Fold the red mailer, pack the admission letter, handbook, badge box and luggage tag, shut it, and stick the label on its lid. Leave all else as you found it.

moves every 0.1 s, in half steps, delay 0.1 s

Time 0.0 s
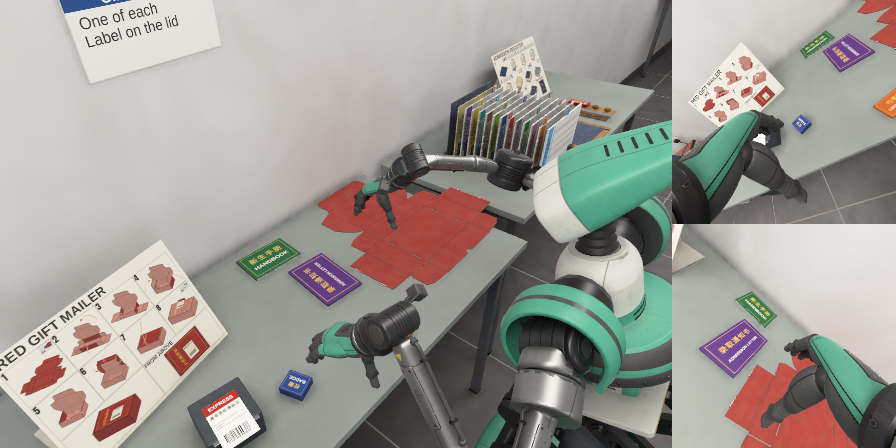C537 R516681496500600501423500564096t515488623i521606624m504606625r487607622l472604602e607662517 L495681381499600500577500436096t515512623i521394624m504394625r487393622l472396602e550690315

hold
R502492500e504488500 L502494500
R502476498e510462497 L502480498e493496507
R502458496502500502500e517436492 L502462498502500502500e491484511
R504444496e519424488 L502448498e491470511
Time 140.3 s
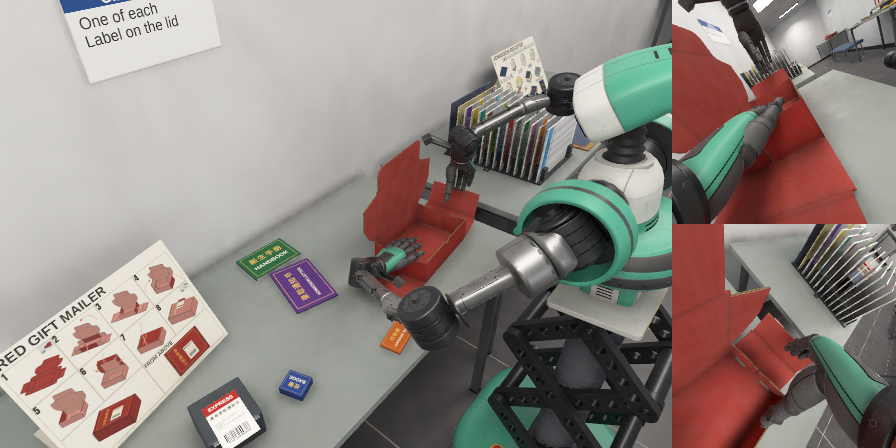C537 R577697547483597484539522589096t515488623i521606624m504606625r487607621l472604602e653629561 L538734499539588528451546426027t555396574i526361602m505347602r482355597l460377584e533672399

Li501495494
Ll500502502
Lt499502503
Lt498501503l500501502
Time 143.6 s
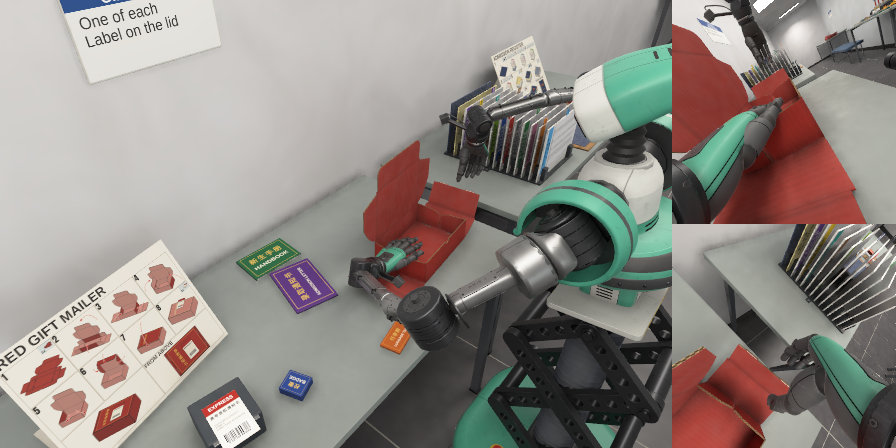C537 R591694569474595480543530585054t515514625i521583626m504583625r488582622l472585610e677631564 L538734499539588528451546426027t552395575i526359601m505347602r482355597l460377585e533672399

R537552556491502505500t500502500m500495500r500495500 Ll499502502
R528568545491500505500t500503500i500495500m500496500l500497500
R512576523t500504500m500499500e514520499
R496574502t500512498i500493499m500497499e492516501 Lt497501502l500502502
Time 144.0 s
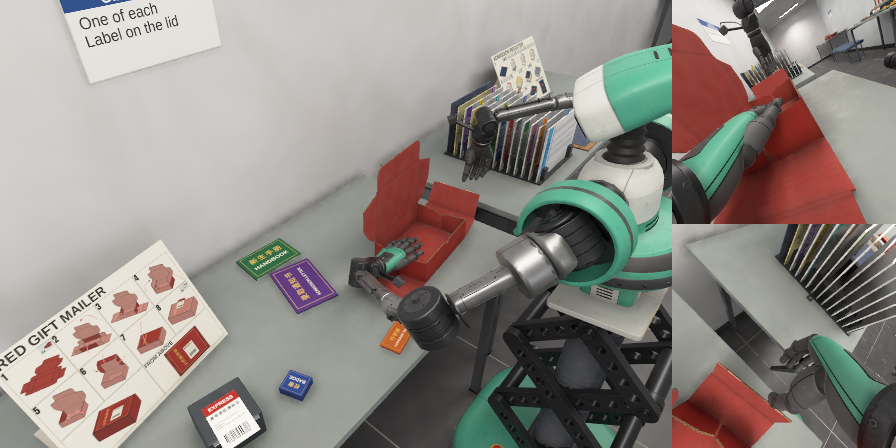C537 R597703578471592475542536583047t515515625i521578626m504578625r488577622l472580610e684635563 L538734498539588528451546426027t552395575i526359601m505347602r482355597l460378585e533672399

R485568487500500500500t500500499i500499500m500499500e476516504
R480566480t500498500 Lt499501502l500501502
R482558482 Lt500501502l500501502
R489532491
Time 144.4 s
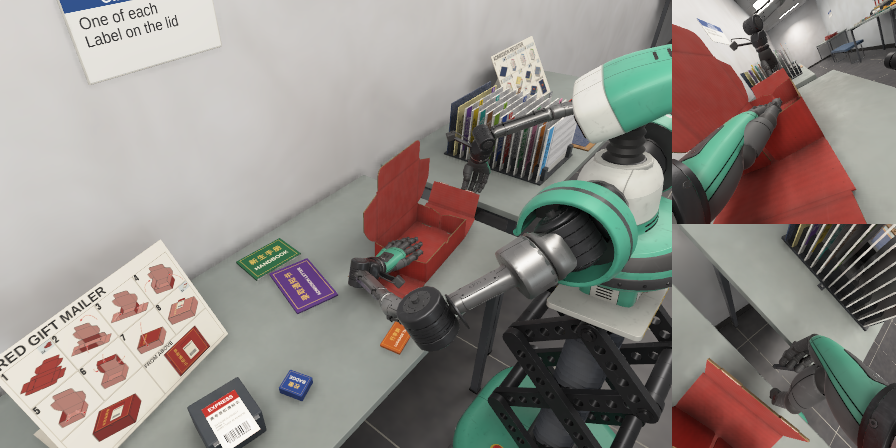C537 R596717576470592474542537583041t515519624i521575625m504576625r488577622l472579610e681638564 L538734499539588528451546426027t551395574i526359601m505347602r482355597l460378585e533673399

Ll500501501
hold
hold
hold
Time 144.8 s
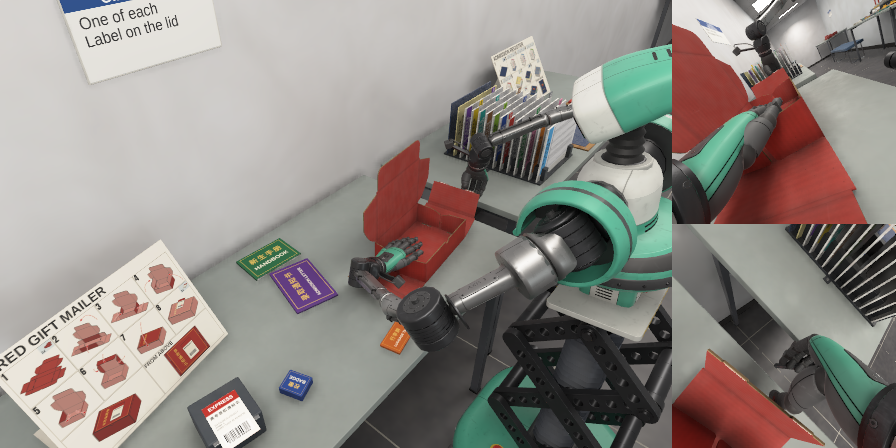C537 R595721575470592474542537583043t515518624i521576626m504576625r488577622l472579610e679640564 L538734499539588528451546426027t552395574i526359601m505347602r482355597l461377585e533673399

Ll499501502
R496500504
hold
R496500502 Ll499501501
Ll499502502
hold
R496500502 Ll500501502
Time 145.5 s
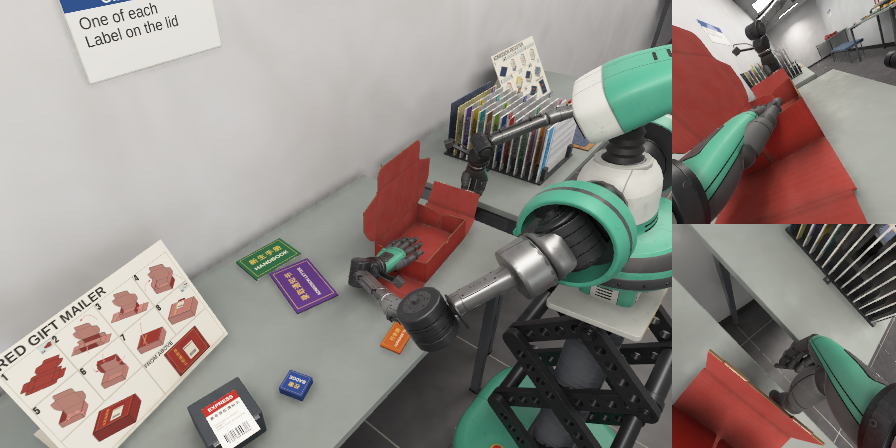C537 R594721575470592474542537583043t515518624i521576626m504576625r488577622l472579610e679640564 L538734499538588529450546426027t552395574i526359600m505347602r482355597l460377585e533673399

R485488487494498503500 Ll500502502
R469474467485498509500
R464470460481498512500 Ll500505506
R469474465481498514500 Lt499501502l499501500
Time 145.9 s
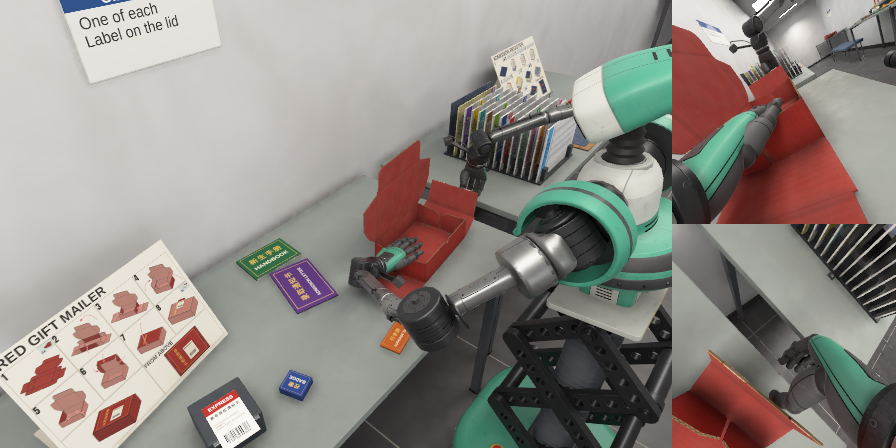C537 R591717570467589468540544581043t515518624i521576626m504576625r488577622l472579610e679640564 L538734499538588529450546426027t552395574i526359600m505347602r482355597l461378587e533673399

R475480467480496516500t500499500
R475482467482496518500
R473486465482496518500 Ll499500498
R472488461482498518500e506498499 Ll499499498
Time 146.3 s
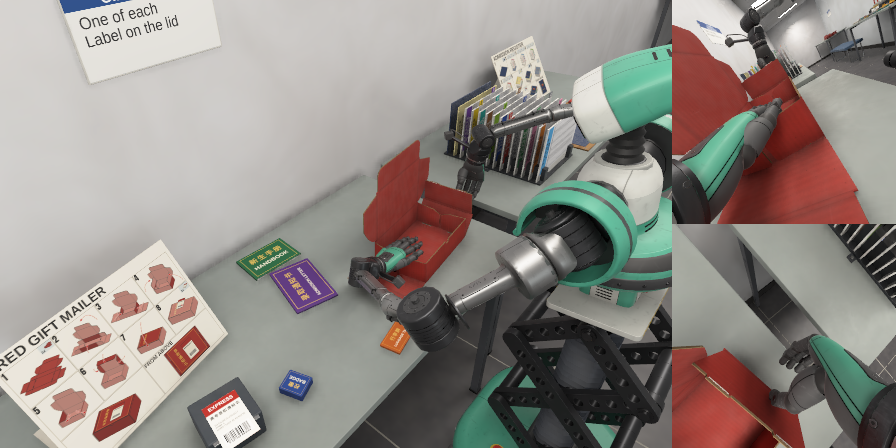C537 R586712563457579457532558575042t515519624i521576626m504576625r488577622l472579610e681640564 L537734499538588529450546427027t551395574i526359600m505347602r482355597l461379588e533672399

R468492459482496518500t499498500 Ll499499498
R466494457482496518500t499497500 Ll499499497
R464502454482496516500 Li500501500l499499497
R462504454484496517500t500496500i500502500m500501500r500501500l500501500 Ll499500497
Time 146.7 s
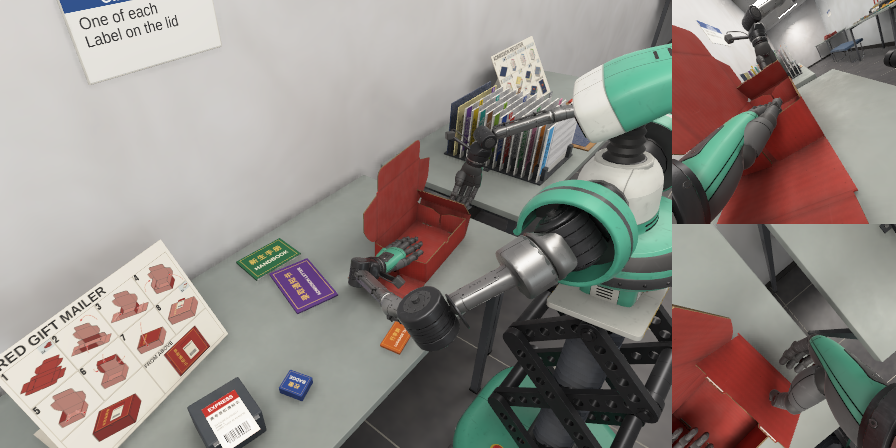C537 R580710553449567446521570568043t515518624i521576626m504576625r488577622l472579610e682640564 L537734499538588529450546427027t551395574i526359600m505347602r482355597l460378587e533672399

R470510461497500510500t500492500i500506500m500505500r500505500l500505500 Li500497496l499499497
R481516472512504501500t500496500i500503500m500502500r500502500l500501500 Ll499501498
R490516481525510492500t500496500i501506500m500504500r500504500l500504499
R494514483531512487500t500498500m500503500r500503500 Ll499500499
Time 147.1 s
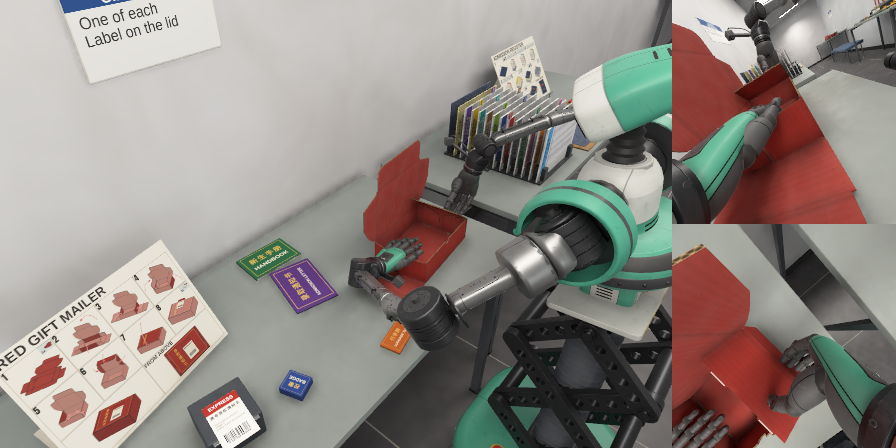C537 R575711546445565447518570569053t515511624i521580626m504579625r488580622l472582610e679642564 L538734498539588528451546426026t551395573i526360601m505347602r482355597l460377583e533672399

R496514483536514485500t500498500i500504500
R497516486535516487500t499500500i500499500m499500500r499500500l500499500e444490499 Ll499500500
R497518490533514487500t500501500m500499500r500499500l500499500 Ll499501501
R497522494530512485500t500502500i500499500m500498500r500498500l500498500 Ll499501502
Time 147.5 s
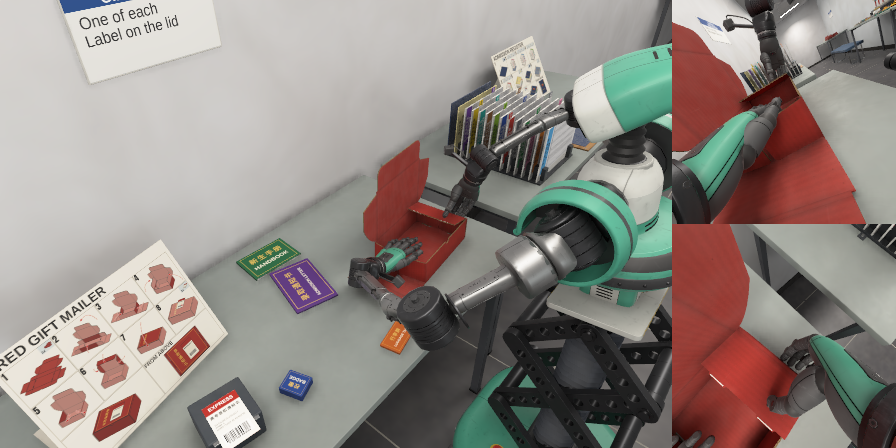C537 R575714543447580470531551580057t515510624i521583626m504582625r487582622l472584609e670641564 L538734498540588528451546426026t551395573i526360601m505347602r482355597l460376582e533672399

R498524496521510486500t500503500m500499500
R498528500515508489500t500511500i500496500m500498500r500496500l500496500 Ll500501503
R500528502513506491500t501522497i499489499m500495499
R502528504513506489500t501519498i499491499m500496499r500496500l500497500 Lt499502504
